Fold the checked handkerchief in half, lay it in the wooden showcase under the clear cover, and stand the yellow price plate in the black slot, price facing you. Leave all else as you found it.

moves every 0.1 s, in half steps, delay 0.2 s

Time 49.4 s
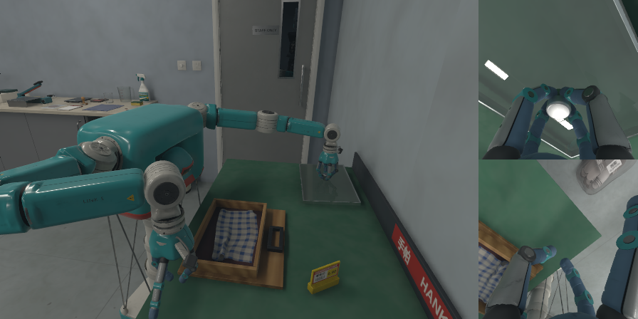C523 R468608349500600500402500518012t500487623i596500609m500513623r406500610e398555329 L603637522500600500600500491015t500512622i511500622m500484623r483500623e533577539

L460436467
L439460455
L427480446i467499472m499537470r536499471
L422492437i467499472m499537470r536499471
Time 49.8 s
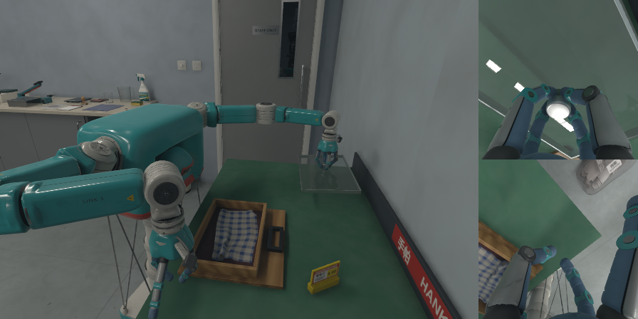C523 R468608349500600500402500518012t500487623i596500609m500513623r406500610e398555329 L599623518500600500600500491015t500512622i511500622m500484623r483500623e532569548

L422496435499502503500i467499472m499537470r536499471
L421496433i467499472m499537470r536499471
L422496435i467499472m499537470r536499471
L422494437i467499472m499537470r536499471
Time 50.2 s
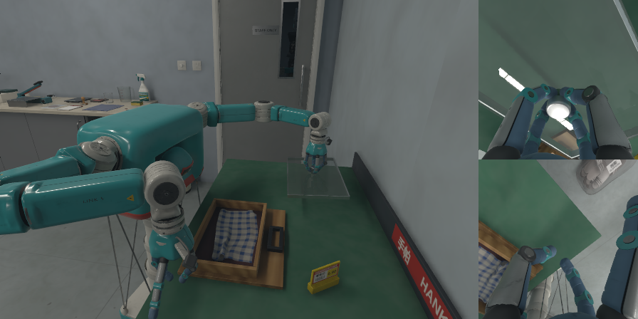C523 R468608349500600500402500518012t500487623i596500609m500513623r406500610e398555329 L581621503500600500600500490015t500512622i511500622m500484623r483500623e531568556

L422494437i467499472m498537470r536499471
L422494437i467499472m498537470r536499471
L422496437i467498472m498537470r536498471
L422496435500502500500i467498472m498537470r536498471
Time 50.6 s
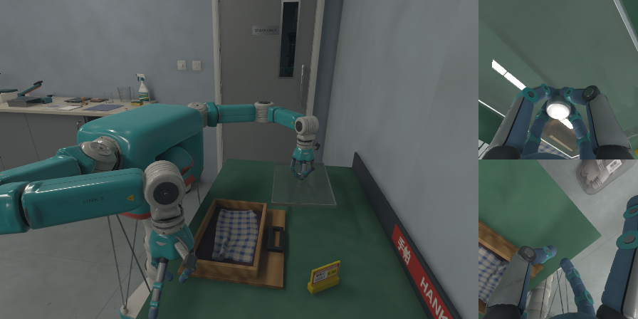C523 R468608349500600500402500518012t500487623i596500609m500513623r406500610e398555329 L566621491500600500600500490015t500512622i511500622m500484623r483500623e531569554

L422494437i467498472m498537470r536498471
L422494437i467498472m498537470r536498471
L424494437i467498473m498537471r536498471
L424496437t499478485i467498473m498537471r536498471
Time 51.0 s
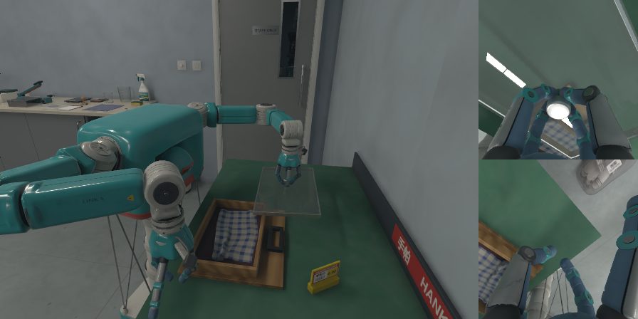C523 R468608349500600500402500518012t500487623i596500609m500513623r406500610e398555329 L547621475500600500599500489015t500512622i511500622m500484623r483500623e532570547

L422496437t499478485i467498472m498537470r537498471
L422494437t499478485i467498472m498537470r537498471
L425494439i467498472m498537470r537498470e496494430
L424494437500502500500t499478485i467498472m498537470r537498470
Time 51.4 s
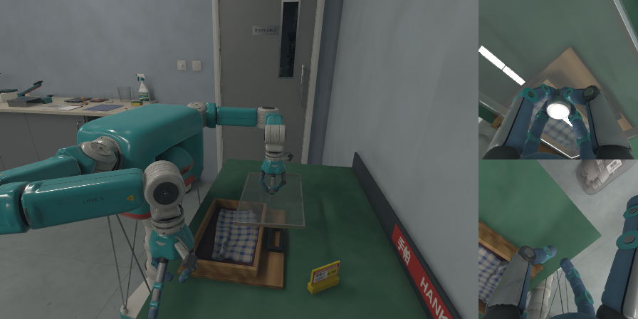C523 R468608349500600500402500518012t500487623i596500609m500513623r406500610e398555329 L531621460500600500599500489015t500512622i511500622m500484623r483500623e533571535

L424494437t499478485i467498472m498537470r537498470
L422496437t499478485i467498472m498538470r537498470
L424496437t499478485i467498472m498538470r537498470
L425494439t499478485i467498473m498538470r537498470
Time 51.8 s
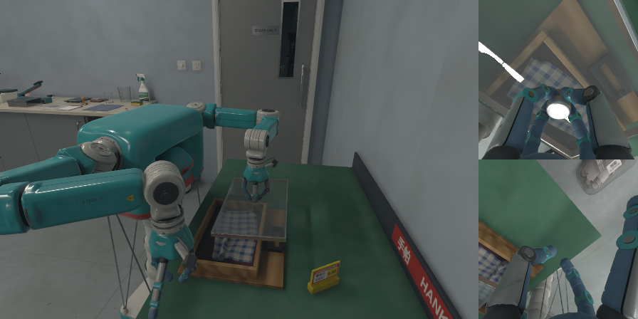C523 R468608349500600500402500518012t500487623i596500609m500513623r406500610e398555329 L514621446500600501599500488015t500512622i511500622m500484623r483500623e531570519

L434494446t499478485i467498473m498538470r537498470
L448500458t499478485i467498473m498538470r537498470
L468514475t499478485i467498473m498538469r537498470
L486520490t499478485i467498473m498538469r537498470
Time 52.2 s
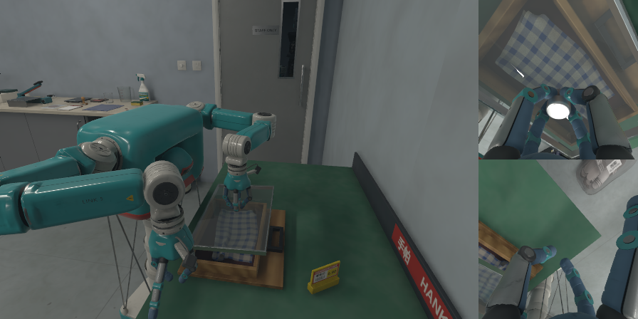C523 R468608349500600500402500518012t500487623i596500609m500513623r406500610e398555329 L500621435500600501599500489015t500512622i511500622m500484623r483500623e526570502

L495510497t499478485i467498473m498538469r537498470
Lt499478485i467497473m498538469r537498469
Lt499478485i467497473m498538469r537498469
Lt499479485i467497473m498538469r537498469
